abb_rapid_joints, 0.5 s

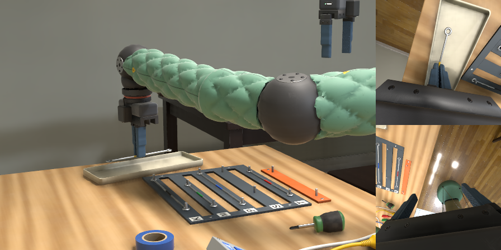R joints 106 20 -84 106 -73 97 -92, 634 97 1129, 0 0 -100, 0 -100 0, 110. L joints 83 37 -76 61 80 -95 -89, 999 382 901, 0 0 -100, -93 38 0, 3. Torso joints 577. Camera 92 1450 1262, 57 -79 -21, -81 -58 -2
T_ROB_R: MoveAbsJ [105.5,20.5,-83.8,106.3,-72.9,96.8,-92.3], vmax, fine, tool0;
T_ROB_R: g_MoveTo 110.0;
T_ROB_L: MoveAbsJ [82.5,37.3,-76.3,61.4,80.5,-94.9,-89.2], vmax, fine, tool0;
T_ROB_L: g_MoveTo 2.5;
Set_torso [576.6];

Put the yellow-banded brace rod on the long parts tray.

T_ROB_R: MoveAbsJ [105.5,20.4,-83.8,106.2,-72.9,96.8,-92.4], vmax, fine, tool0;
T_ROB_L: MoveAbsJ [81.7,37.3,-76.4,61.5,79.8,-93.8,-89.6], vmax, fine, tool0;
T_ROB_L: g_MoveTo 0.0;
